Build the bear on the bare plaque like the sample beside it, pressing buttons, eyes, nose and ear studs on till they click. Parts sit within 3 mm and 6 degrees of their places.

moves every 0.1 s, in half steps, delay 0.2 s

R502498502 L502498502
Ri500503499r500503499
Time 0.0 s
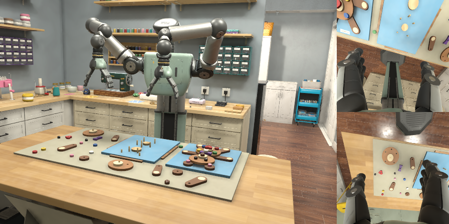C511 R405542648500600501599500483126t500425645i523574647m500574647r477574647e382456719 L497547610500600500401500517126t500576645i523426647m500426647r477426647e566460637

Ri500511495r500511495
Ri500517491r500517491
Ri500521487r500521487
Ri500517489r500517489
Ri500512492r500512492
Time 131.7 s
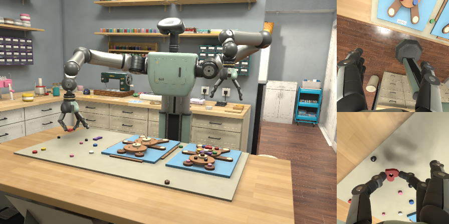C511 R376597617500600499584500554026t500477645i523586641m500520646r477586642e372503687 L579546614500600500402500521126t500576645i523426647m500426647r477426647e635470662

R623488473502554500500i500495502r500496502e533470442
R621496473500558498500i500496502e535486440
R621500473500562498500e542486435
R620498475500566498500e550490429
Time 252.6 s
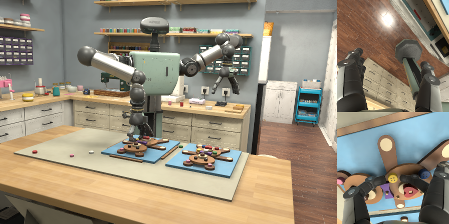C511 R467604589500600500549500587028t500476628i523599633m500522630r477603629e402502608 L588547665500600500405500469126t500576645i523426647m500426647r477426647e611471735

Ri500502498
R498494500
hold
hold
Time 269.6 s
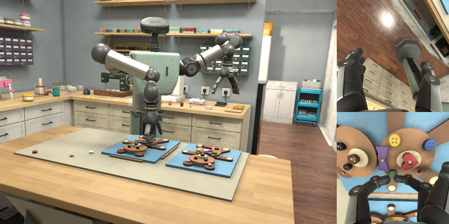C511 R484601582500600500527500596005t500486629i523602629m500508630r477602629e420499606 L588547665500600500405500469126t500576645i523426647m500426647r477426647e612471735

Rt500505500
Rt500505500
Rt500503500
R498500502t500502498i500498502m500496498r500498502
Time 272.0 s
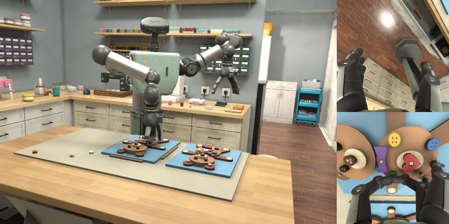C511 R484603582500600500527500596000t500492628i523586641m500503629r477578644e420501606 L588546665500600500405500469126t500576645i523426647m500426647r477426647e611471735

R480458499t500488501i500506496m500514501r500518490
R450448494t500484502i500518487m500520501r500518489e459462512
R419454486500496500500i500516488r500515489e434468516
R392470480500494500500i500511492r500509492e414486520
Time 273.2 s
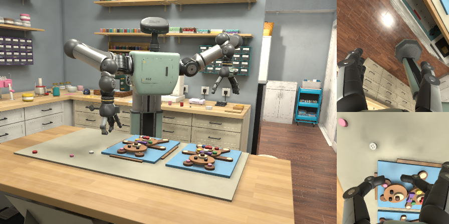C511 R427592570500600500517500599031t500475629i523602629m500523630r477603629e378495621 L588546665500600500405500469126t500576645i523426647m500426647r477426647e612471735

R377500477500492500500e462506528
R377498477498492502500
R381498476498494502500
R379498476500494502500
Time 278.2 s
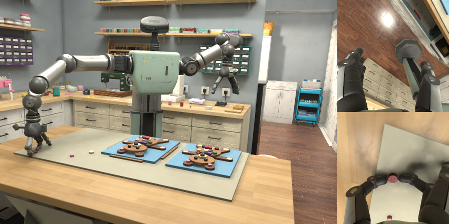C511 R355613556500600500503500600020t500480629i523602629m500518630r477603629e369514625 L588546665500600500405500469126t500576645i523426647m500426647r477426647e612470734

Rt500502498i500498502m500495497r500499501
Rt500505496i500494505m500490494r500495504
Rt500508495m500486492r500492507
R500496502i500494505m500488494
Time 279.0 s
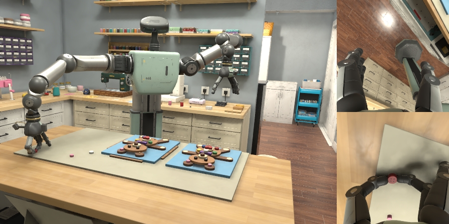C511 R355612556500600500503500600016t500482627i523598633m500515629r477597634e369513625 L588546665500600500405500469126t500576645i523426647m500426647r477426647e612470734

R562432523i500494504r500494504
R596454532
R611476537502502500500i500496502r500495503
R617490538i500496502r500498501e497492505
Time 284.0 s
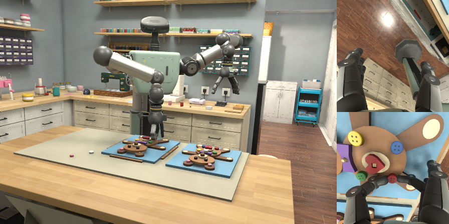C511 R489604598500600500518500598015t500482628i523582644m500515629r477582644e422502605 L588547665500600500405500469126t500576645i523426647m500426647r477426647e612470735

hold
Rt500507498m500488494r500499500
Rt500503499m500495498
Rt500499500m500499500r500501500
Rm500501500r500501500
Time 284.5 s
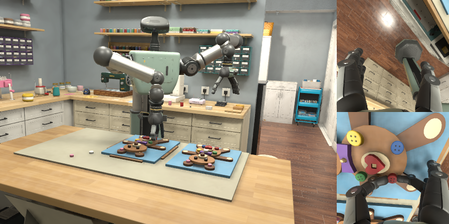C511 R489605598500600500518500598016t500482628i523582644m500515630r477581644e422502605 L588547665500600500405500469126t500576645i523426647m500426647r477426647e612470735

Rt500499499
Rt500499499m500501499
Rt500498499m500502499
Rt500496500m500504500
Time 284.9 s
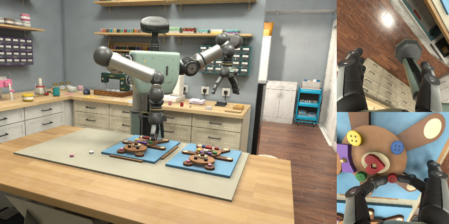C511 R489605598500600500518500598019t500480628i523582644m500517630r477583644e422502605 L588547665500600500405500469126t500576645i523426647m500426647r477426647e612470735

Rt500496500m500504500
Rt500498501i500508495r500507495
Ri500512493m500502501r500514491
R496498503i500512492r500515490
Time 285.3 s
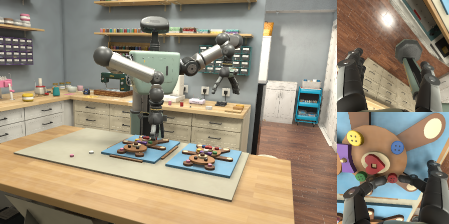C511 R489605598500600500518500598025t500477628i523582644m500520630r477582644e422502605 L588547665500600500405500469126t500576645i523426647m500426647r477426647e612470735

R496496501i500511492r500512491
R496490501i500508494r500507494
R498484500i500508493r500506495
R498480502
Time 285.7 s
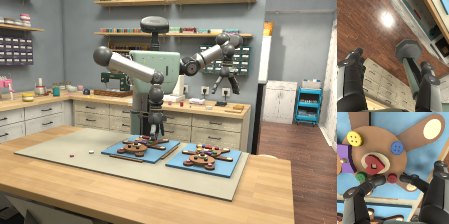C511 R489605598500600500518500598028t500477628i523594636m500522630r477597634e422502605 L588547665500600500405500469126t500576645i523426647m500426647r477426647e612470735

R498480502
R498486502i500504496
Ri500504496
R498498500
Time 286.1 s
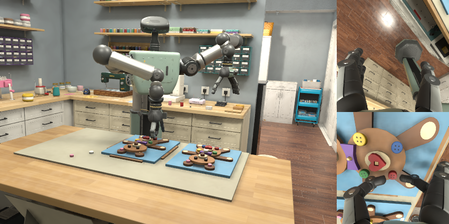C511 R489601598500600500518500598028t500477628i523598633m500522631r477603629e421500606 L588547665500600500405500469126t500576645i523426647m500426647r477426647e612470735

hold
Rt500501500m500499500
Rt500504500m500496500
Rt500505500m500495500
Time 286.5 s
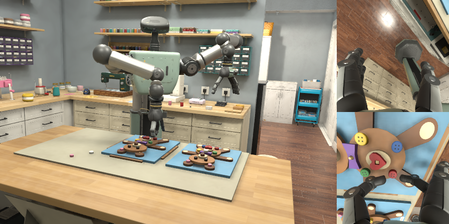C511 R489600598500600500518500598027t500477628i523598633m500521631r477603629e421500606 L588547665500600500405500469126t500576645i523426647m500426647r477426647e612470735

Ri500505496m500495500
Rt500503500m500495500
R498498500t500503500m500495500
Rm500495500
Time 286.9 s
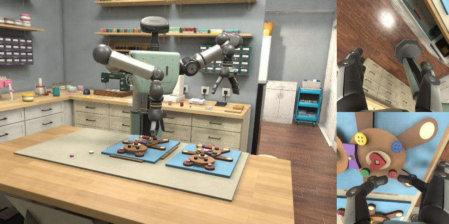C511 R489600598500600500518500598019t500481628i523599633m500517631r477603629e421500606 L588547665500600500405500469126t500576645i523426647m500426647r477426647e612470735

Rt500503500m500495500
Rt500504500m500495500
Rt500504500m500495500
Rt500504500m500495500
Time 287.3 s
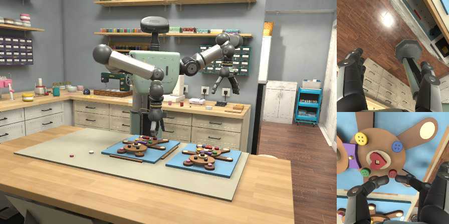C511 R489600598500600500518500598010t500483629i523602630m500511631r477603629e421500606 L588547665500600500405500469126t500576645i523426647m500426647r477426647e612470735

Rt500504500m500495500
Rt500504500
Rt500505500
Rt500505500
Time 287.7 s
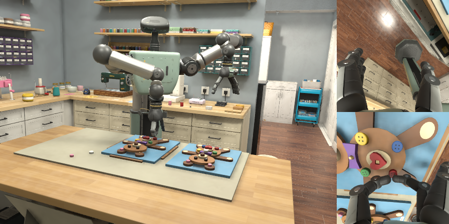C511 R489600598500600500518500598000t500487629i523602630m500506631r477603629e421500606 L588547665500600500405500469126t500576645i523426647m500426647r477426647e612470735

Rt500505500
Rt500501498m500497498
R498500502t500501498i500498501m500495497r500497502
Rt500501498i500497503r500496504
Ri500496503m500496498r500495504
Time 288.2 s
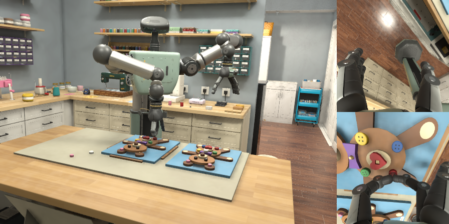C511 R489600598500600500518500598000t500491630i523602630m500506631r477603629e421500606 L588547665500600500405500469126t500576645i523426647m500426647r477426647e612470735

R496502501r500494505
R496504501i500499501
R498504500i500496503r500496503
R498512502
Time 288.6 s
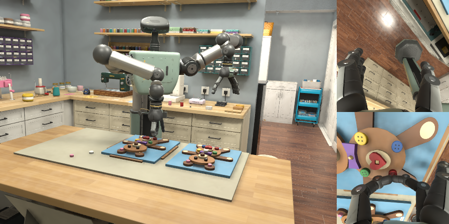C511 R489601598500600500518500598000t500490629i523597634m500504631r477597634e421500606 L588547665500600500405500469126t500576645i523426647m500426647r477426647e612470735

R498524502i500498501
R498526502t500503499i500499501m500495498r500499501
R496530503t500506498i500498501m500491496r500498501
R496532503t500509496i500495503m500486493r500496502
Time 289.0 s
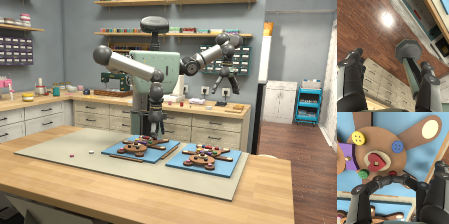C511 R489603598500600500518500598000t500491628i523593637m500504629r477593637e422501605 L588546665500600500405500469126t500576645i523426647m500426647r477426647e612470735

Rr500496503
R494516503i500493504r500493504
R494502501i500493504r500493504e500498500
R494500501i500493504r500496502e504492501
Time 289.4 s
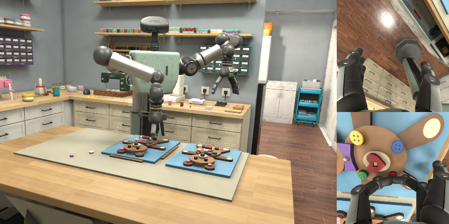C511 R489604598500600499518501598000t500492625i523590639m500504627r477590639e422502605 L588546665500600500405500469126t500576645i523426647m500426647r477426647e612470734

Ri500493504r500496502e500498500
R496502503r500495502
Ri500496502
R496502503
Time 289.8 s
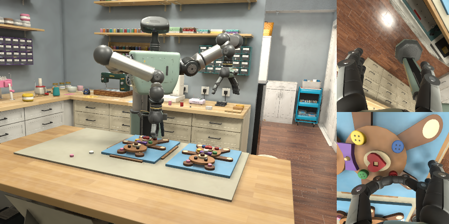C511 R489603598500600500518500598000t500492627i523582643m500504628r477584642e422501605 L588547665500600500405500469126t500576645i523426647m500426647r477426647e612470734

R492488501t500504498i500503498m500492495r500503499
R488470498t500494501i500513492m500506500r500512493
R463462484t500485501i500514492m500518501r500518489
R435468470500498500500t500484501i500517489m500519501r500516489
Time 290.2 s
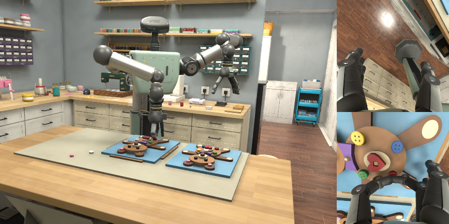C511 R489602598500600500518500598000t500491628i523579645m500503629r477580644e422501605 L588547665500600500405500469126t500576645i523426647m500426647r477426647e612470734

R410480457502494500500i500514490r500514490
R395490448500494500500t500493501i500510492e420488519
R388498445500494500500t500497500
R390498446500492500500
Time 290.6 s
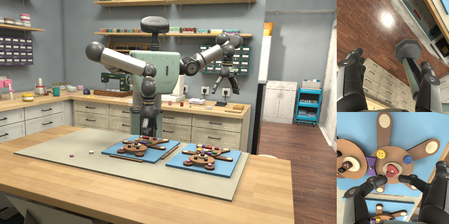C511 R473596590500600500515500599027t500477629i523599632m500522630r477601631e405496609 L588546665500600500405499469126t500576645i523426647m500426647r477426647e612470735

R392498446500492500500
R392500446498494500500
R393500448498494500500e453502522
R391500448500492500500e461498520
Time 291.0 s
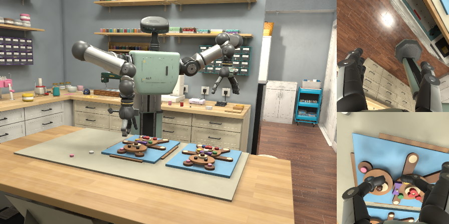C511 R452595579500600501510499599031t500475629i523602629m500523630r477603629e392497613 L588546665500600500405500469126t500576645i523426647m500426647r477426647e612470735

R395506450500494500500
R401516451498496500500
R425532463
R452546475498498502500
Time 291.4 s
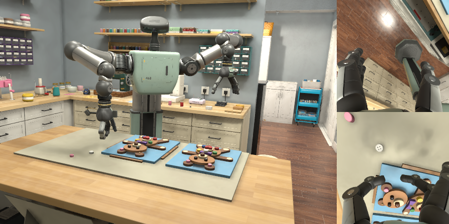C511 R426597566501600501505499600031t500475629i523602629m500523630r477603629e381498618 L588546665500600500405500469126t500576645i523426647m500426647r477426647e612470735

R474548490
R493538497e503530493
R500522502
hold
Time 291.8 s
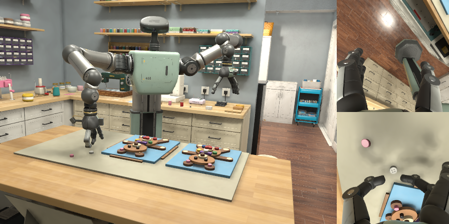C511 R417605561500600501504499600031t500475629i523602629m500523630r477603629e380502617 L588546665500600500405500469126t500576645i523426647m500426647r477426647e612470735

hold
hold
hold
hold
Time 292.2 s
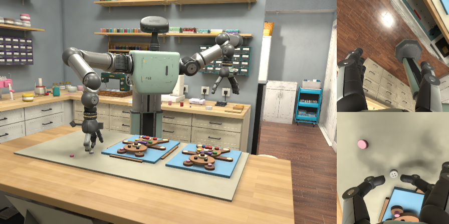C511 R417608561500600500504500600031t500475629i523602629m500523630r477603629e380505617 L588546665500600500405500469126t500576645i523426647m500426647r477426647e612470735

R503498504
hold
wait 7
R501506504
R501512504
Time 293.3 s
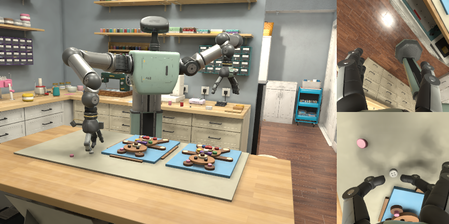C511 R417608561500600500504500600031t500475629i523602629m500523630r477603629e380505617 L588546665500600500405500469126t500576645i523426647m500426647r477426647e612470735

R499516504500498500500
R498516502
R500512502
R500508502
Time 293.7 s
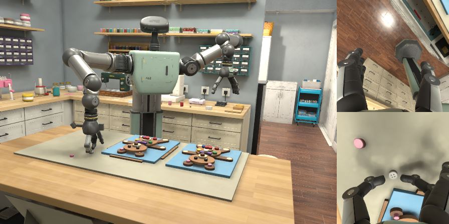C511 R417611561500600500503500600031t500475629i523602629m500523630r477603629e380506617 L588546665500600500405500469126t500576645i523426647m500426647r477426647e612470735

R500506502
R498504502
R498502502
Rm500500501
